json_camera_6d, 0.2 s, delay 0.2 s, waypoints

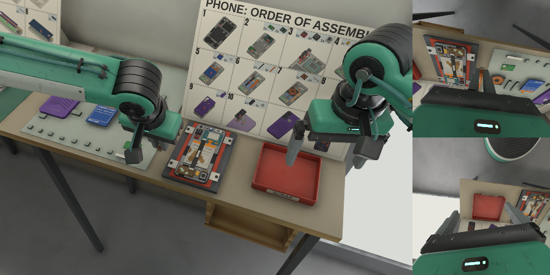R 207 38 540, -5 64 76, -100 -5 -2, 110. L -100 13 678, 4 44 90, -95 -27 18, 10. Camera 594, 5 -64 -77
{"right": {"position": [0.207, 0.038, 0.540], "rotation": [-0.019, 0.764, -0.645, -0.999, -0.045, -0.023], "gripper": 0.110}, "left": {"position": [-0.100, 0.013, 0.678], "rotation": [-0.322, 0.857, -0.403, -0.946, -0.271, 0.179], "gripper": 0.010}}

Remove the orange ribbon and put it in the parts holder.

{"right": {"position": [0.207, 0.038, 0.540], "rotation": [-0.020, 0.765, -0.644, -0.999, -0.044, -0.022], "gripper": 0.110}, "left": {"position": [-0.181, -0.006, 0.702], "rotation": [-0.321, 0.856, -0.405, -0.946, -0.271, 0.176], "gripper": 0.000}}
